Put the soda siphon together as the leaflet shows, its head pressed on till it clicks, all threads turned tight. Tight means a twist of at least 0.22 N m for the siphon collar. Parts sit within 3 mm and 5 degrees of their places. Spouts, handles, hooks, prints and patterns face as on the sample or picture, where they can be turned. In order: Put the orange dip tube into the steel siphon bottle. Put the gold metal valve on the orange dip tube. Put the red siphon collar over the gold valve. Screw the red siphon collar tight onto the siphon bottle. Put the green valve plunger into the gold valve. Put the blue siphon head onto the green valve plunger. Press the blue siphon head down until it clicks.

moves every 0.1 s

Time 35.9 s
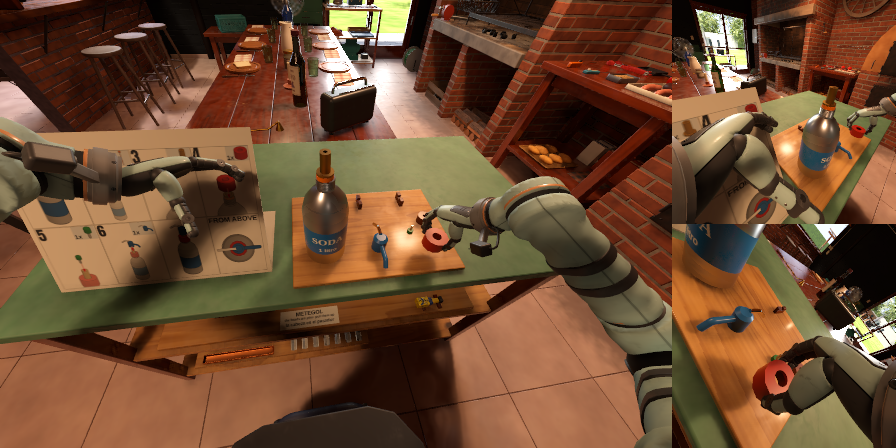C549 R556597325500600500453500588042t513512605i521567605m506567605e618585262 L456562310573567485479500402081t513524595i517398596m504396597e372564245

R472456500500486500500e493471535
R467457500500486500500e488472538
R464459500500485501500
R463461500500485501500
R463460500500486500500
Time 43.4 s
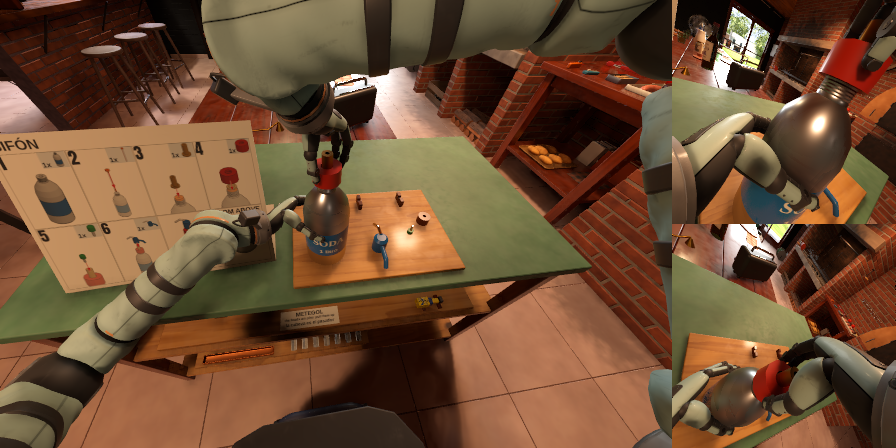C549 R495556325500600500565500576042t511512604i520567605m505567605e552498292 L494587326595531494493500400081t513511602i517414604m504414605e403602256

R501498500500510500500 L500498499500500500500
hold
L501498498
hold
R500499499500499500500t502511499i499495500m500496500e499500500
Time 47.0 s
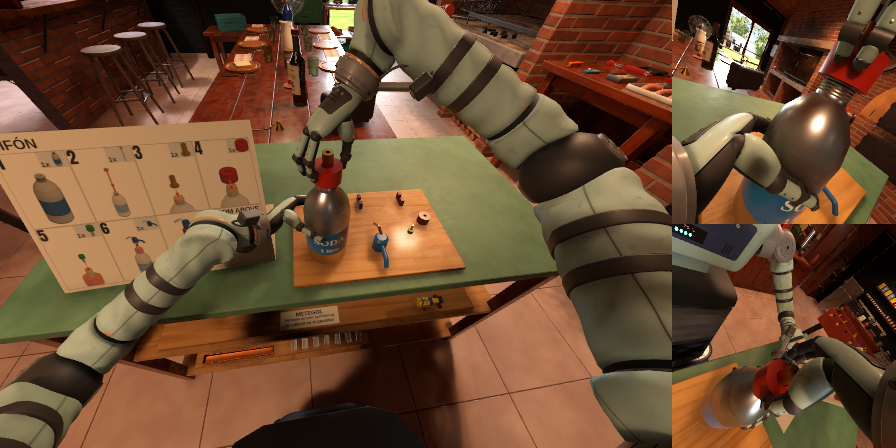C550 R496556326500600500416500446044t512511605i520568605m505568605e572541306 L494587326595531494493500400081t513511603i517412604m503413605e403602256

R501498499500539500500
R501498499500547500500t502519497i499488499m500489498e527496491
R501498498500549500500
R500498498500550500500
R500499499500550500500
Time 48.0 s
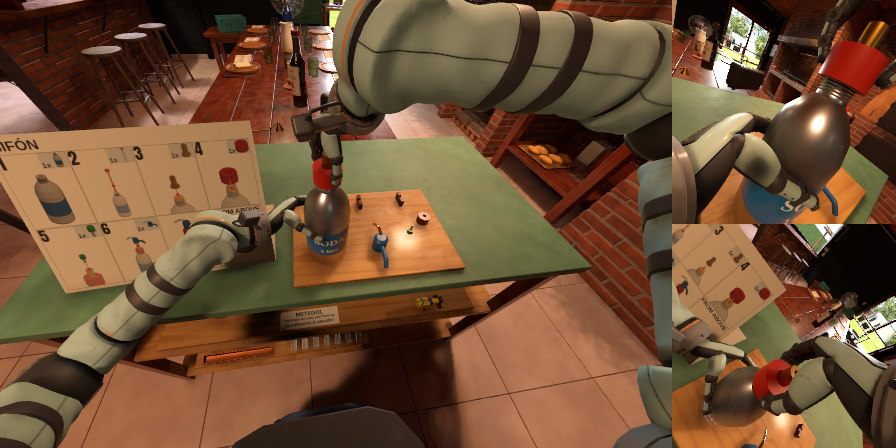C549 R496556326500600499469501595042t513511605i521566606m505567605e578517298 L494587326595531494493500400081t513511603i517412604m503413605e403602256

R500499499500550500500
R500499499500549500500
R500499499501549500500
R500498499501545500500
R500498499501536500500e460479483
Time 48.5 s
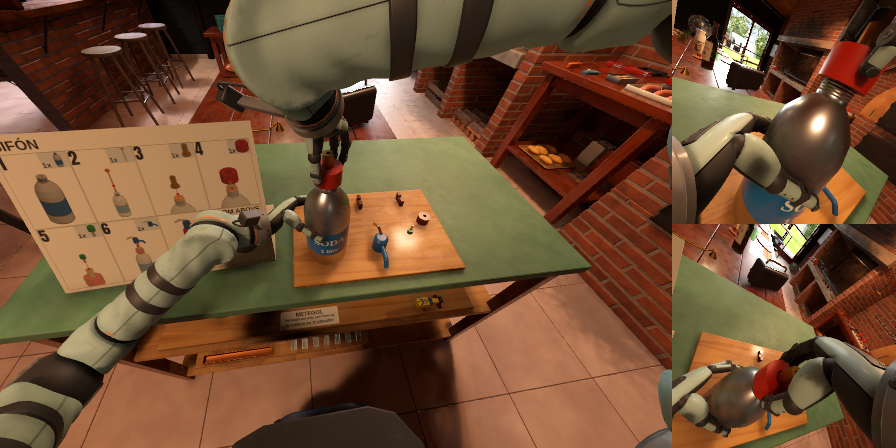C549 R496556326500600500556500583042t513511605i521566606m505566605e555497291 L494587326595531494493500400081t513511603i517413604m503413605e403602256

R501498499501523500500
R501498499500510500500
hold
hold
R501498499500497500500t502516498i499493499m500494499
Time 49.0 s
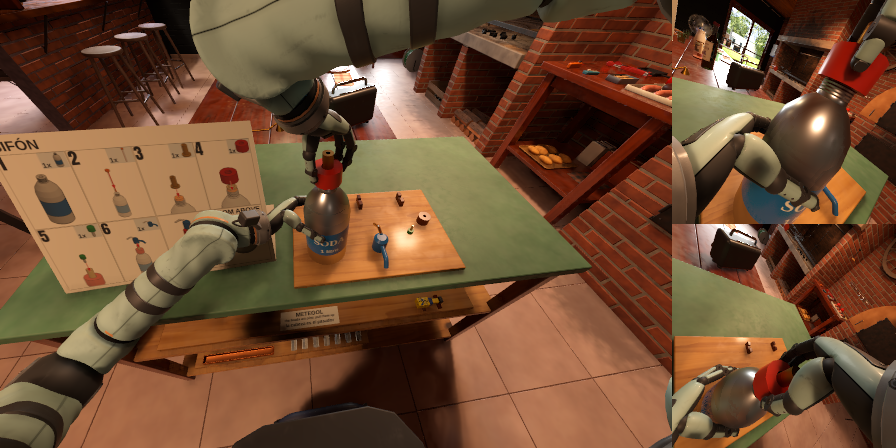C549 R496556326500600500572500569042t512511605i521566606m505566605e548494287 L494587326595531494493500400081t513511603i517413604m503413605e403602256

R501499499500494500500t500505500i500498500m500498500
R501499499501490500500t500499500i500501500m500501500
R501498499500485500500i500501500m500501500
R501499499500476500500t500499500i500502500m500502500
R501499499500467500500t499498500i500503500m500503500
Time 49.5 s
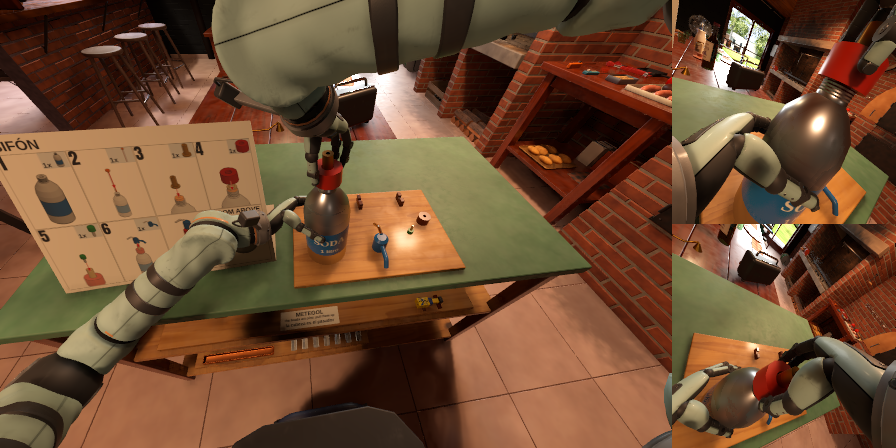C549 R496557326500600500552500585047t513508605i521568606m505568605e555496290 L494587326595531494494500400081t513511603i517413604m503413605e403602256

R502499499500458500500t499495500i500506500m500506500
R502499499500452501500t499496500
R501499499499449501500t500498500
R501499499500448500500
R501499499500448501500
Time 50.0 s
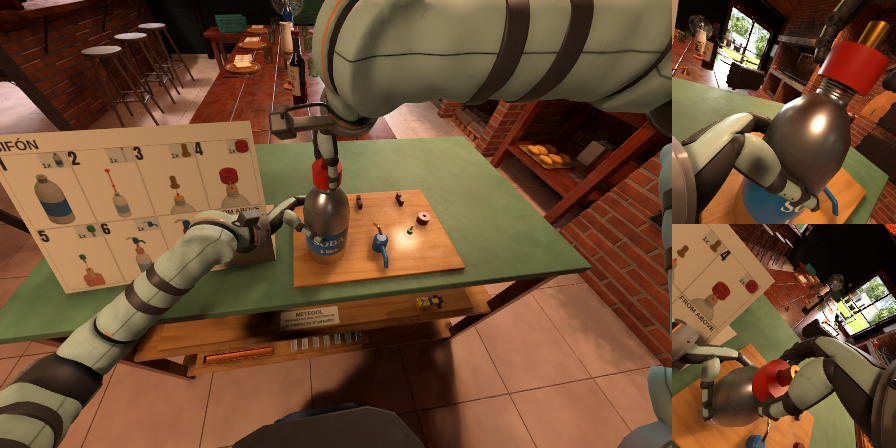C549 R496557326500600500466500594056t513504605i521573606m505573605e578514297 L494587326595531494493500400081t513511603i517413604m503413605e402602256

R501498499499448501500e528543506
R500498499499449501500
R500499499500449501500
R500499499500449500500
R500499499500448500500
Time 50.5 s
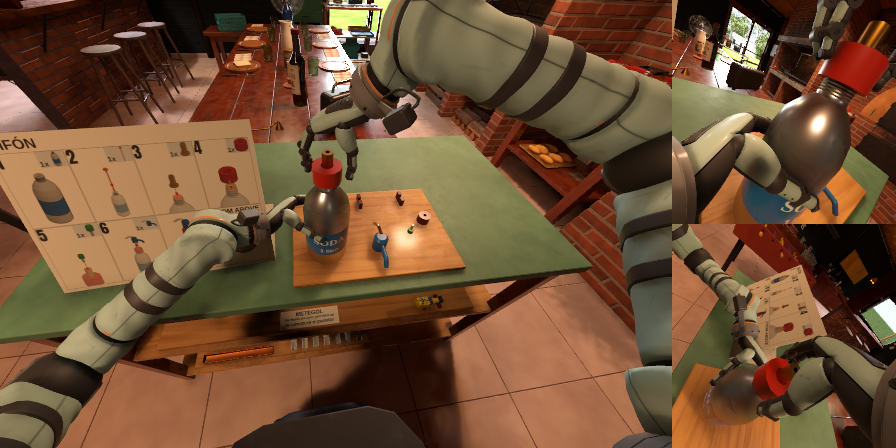C550 R496556325501600500403501525056t513504605i521573606m505573605e586532300 L494587326595531494493500400081t513511603i517413604m503413605e402602256

R499499499500448501500
R499499499500450501500
R499499498500458500500
R500499498500469500500
R500498498500483500500
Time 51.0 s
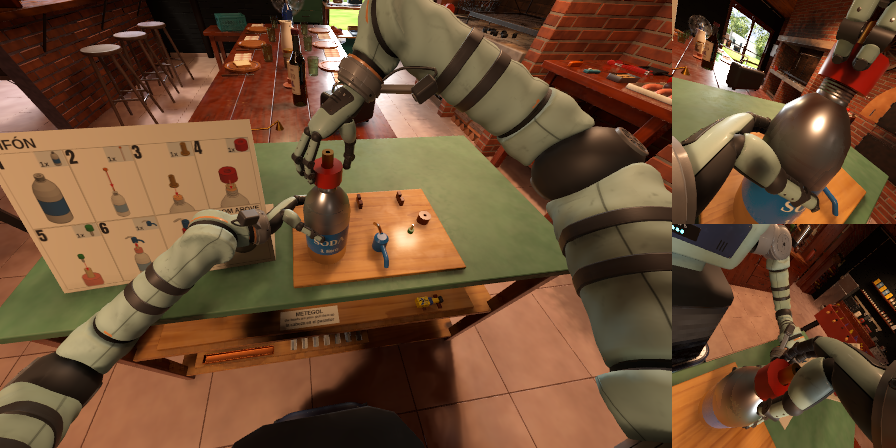C550 R496556325499600499416499446056t513504605i521573606m505574605e572538306 L494587326595531494493500400081t513511603i517413604m503413605e403602256

hold
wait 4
R500499499
hold
hold
R499498498t500501500i499498500m500497500
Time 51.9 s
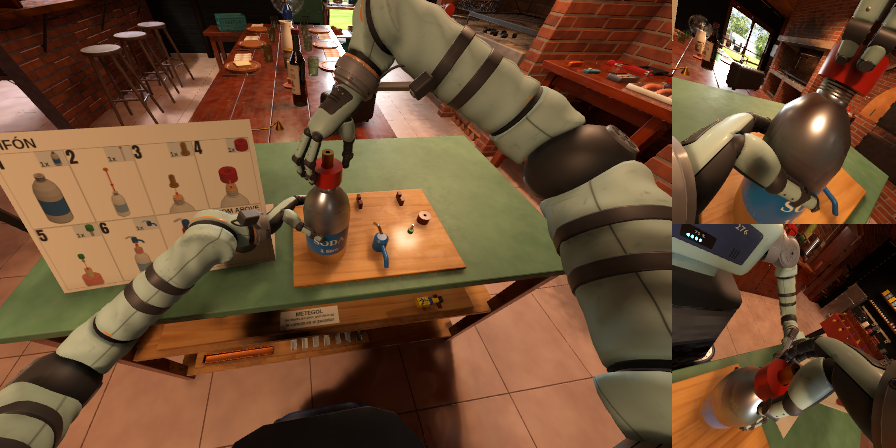C550 R496556325500600499418499442056t513504605i521573606m505574605e571538306 L494587326595531494493500400081t513511603i517413604m503413605e402602256

Rt500507500i499493500m500492500
Rt500510500i500489500m500488500
R500499499501501500500t500510500i500490500m500495500
R500499499501509500500t500499500i500500499m500499500
R501500499500520499500t500506499i499498499m500497498
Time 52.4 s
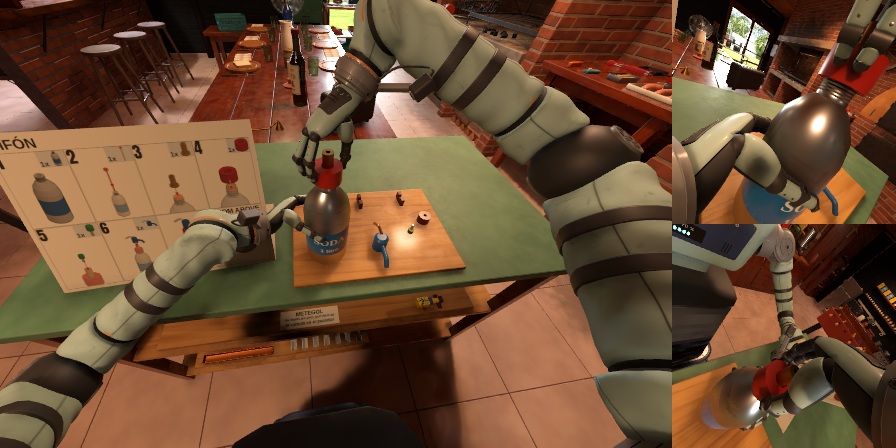C550 R495556325500600500413500450045t512509605i520567605m505567606e572538306 L494587326595531494493500400081t513511603i517413604m503413605e403602256

R502500499500534499500t501514498i499494499m500493498
R501499499500545500500t502518497i499491499m500491497
R501498499500549501500m500491498
R501498499500550501500t503519497i499488499m500488498
R500498498501550500500
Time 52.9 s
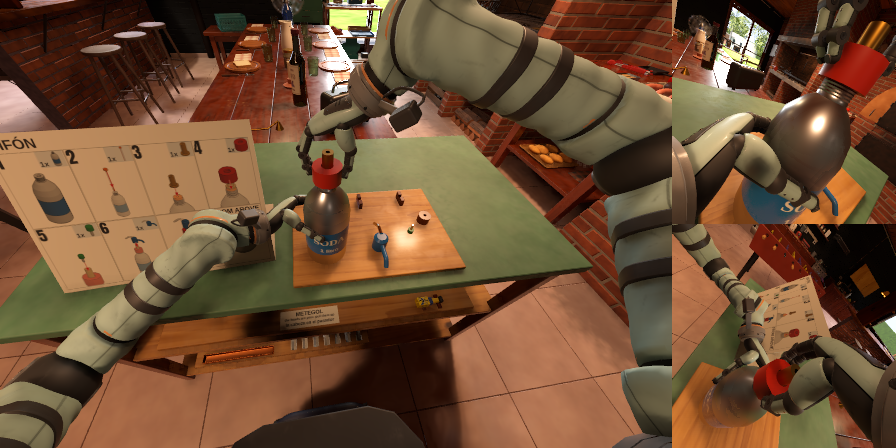C550 R496556325500600499405501533042t513511604i520566605m505566605e585532301 L494587326595531494493500400081t513511603i517413604m503413605e402602256

R500498498501550500500
R500499498500550501500
R500499498500550500500
R499499498500550500500
R499499499500551500500
